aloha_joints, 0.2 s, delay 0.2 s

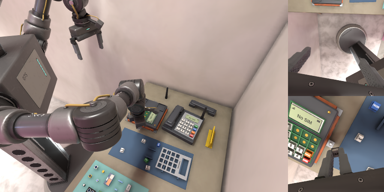R joints 103 22 -116 97 -60 9 -18, 550 -153 75, 4 12 -99, 5 -99 -12, 13. L joints 148 12 -104 112 -65 52 145, 376 70 394, 0 0 -100, -76 -65 0, 110. Torso joints 745. Base. Camera 495 -614 754, 12 69 -71, 98 -19 -1
[2.585, 0.217, -1.809, 1.951, -1.141, 0.911, 2.528, 1.00, 1.803, 0.387, -2.031, 1.695, -1.047, 0.164, -0.310, 0.12, 0.745, 0.000, 0.000, 0.000]

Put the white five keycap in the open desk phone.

[2.586, 0.216, -1.809, 1.949, -1.141, 0.913, 2.528, 1.00, 1.800, 0.100, -2.156, 1.294, -0.905, 0.515, -1.097, 0.10, 0.745, 0.000, 0.000, 0.000]
